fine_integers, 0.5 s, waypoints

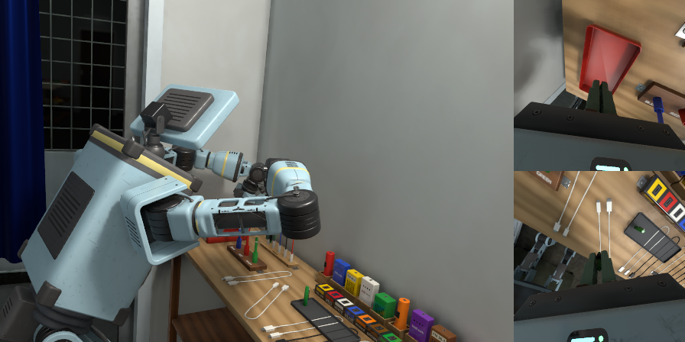R 426 -230 202, 0 0 -100, 63 -78 0, 9. L 596 240 107, -27 30 -91, -10 -95 -29, 3. Base. Camera -399 -1254 678, 58 79 -21, 82 -57 9
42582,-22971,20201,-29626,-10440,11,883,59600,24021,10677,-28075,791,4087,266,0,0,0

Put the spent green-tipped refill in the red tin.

42545,-22969,20219,-29626,-10440,6,0,59743,24311,10309,-28013,771,4128,0,-1,6,1
